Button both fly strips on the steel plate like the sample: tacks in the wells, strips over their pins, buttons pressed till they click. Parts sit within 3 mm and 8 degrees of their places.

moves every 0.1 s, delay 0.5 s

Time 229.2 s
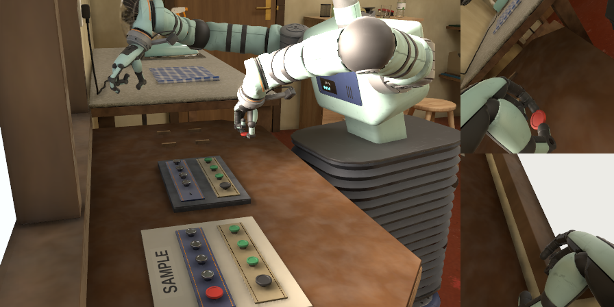C520 R436561532500600500435500424034t512508593i513571594m506536562e474534618 L507588522500600501546501411010t515477591i515446592m506463555e558522445

L481499454499489501500
L481499454499489501500
L481499454499489500500
L481498454499489500500
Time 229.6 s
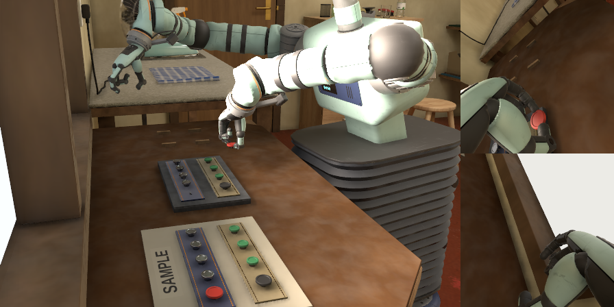C520 R436561532500600500435500424034t512508593i513571594m506536562e474534618 L499588501500600500560500420010t515477591i515446592m506463555e567524439

L482498456499489501500
L484500461499489501500
L487502468500489500500e492503503
L491503478500490500500e492502503
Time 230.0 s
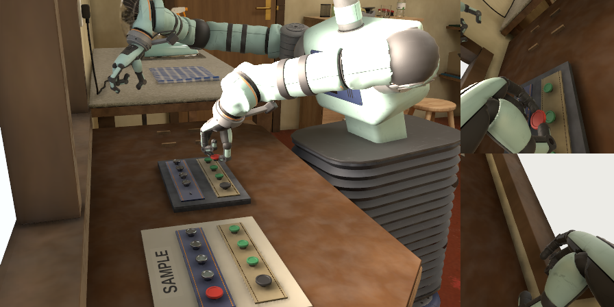C520 R436561532500600500435500424034t512508593i513571594m506536562e474533618 L490588481500600500573500431010t515477591i515446592m506463555e572526437

L494502486499492501500
L497501493
hold
hold
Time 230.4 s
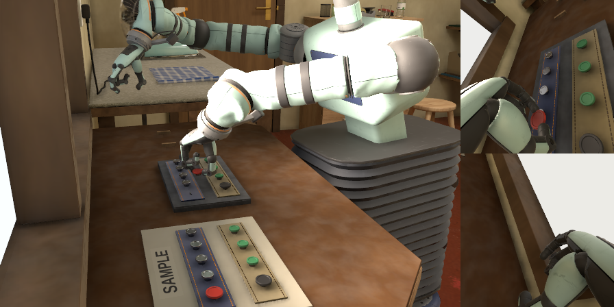C520 R436561532500600500435500424034t512508593i513571594m506536562e474533618 L482588461500600500583500444010t515477591i515446592m506463555e571529437

hold
hold
hold
L501498502
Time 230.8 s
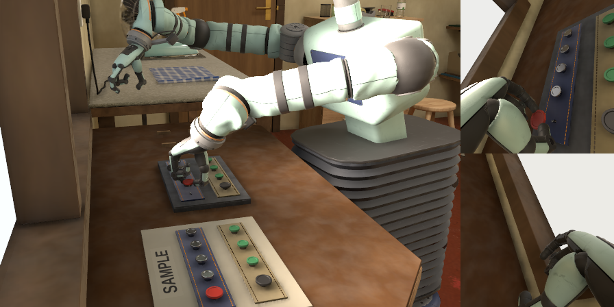C520 R436561532500600500435500424034t512508593i513571594m506536562e474533618 L479590453500600500589500454010t515477591i515446592m506463555e570529437

hold
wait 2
L502503503500499500500
L503507505
L503506504
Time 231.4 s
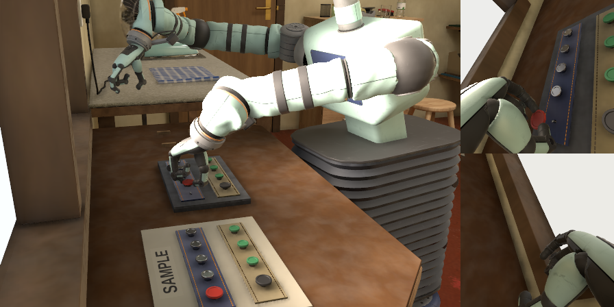C520 R436561532500600500435500424034t512508593i513571594m506536562e474533618 L479590453500600500589500454010t515477591i515446592m506463555e570529437

L502504502
L501503501
L501502501
L501501501
L501501501
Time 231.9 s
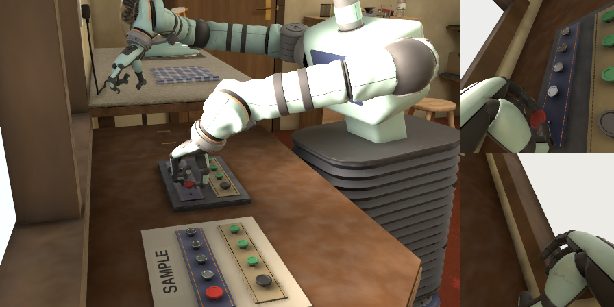C520 R436561532500600500435500424034t512508593i513571594m506536562e474533618 L479592454500600500589500455010t515477591i515446592m506463555e570529437

hold
hold
hold
Lt500498499i500502499
